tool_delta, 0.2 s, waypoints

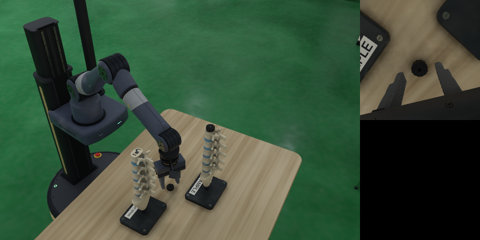R -42 1054 907, 0 100 0, -90 0 -44, 52. Base. Camera 1089, 0 63 77, 100 0 0

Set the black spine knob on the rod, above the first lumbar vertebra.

R501499518500500500500 B500500500
